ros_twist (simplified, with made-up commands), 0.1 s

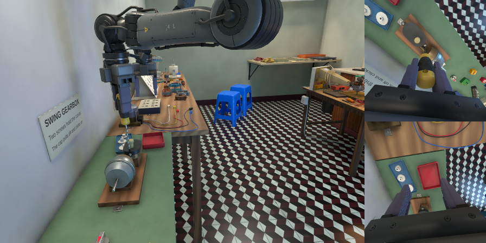R 270 -204 207, 1 0 -100, -100 -9 -1, 62. L 295 86 233, 1 1 -100, -62 78 0, 31. Base. Camera 120 704 409, 1 -94 -35, -100 1 -4

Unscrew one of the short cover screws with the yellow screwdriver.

right_twist: {linear: {x: 0.000, y: 0.000, z: 0.000}, angular: {x: 0.00, y: 0.00, z: 0.00}}
right_gripper: {position: 0.062}
left_twist: {linear: {x: -0.001, y: -0.004, z: 0.000}, angular: {x: -0.01, y: -0.01, z: -1.97}}
left_gripper: {position: 0.000}
cmd_vel: {linear: {x: 0.000, y: 0.000}, angular: {z: 0.00}}
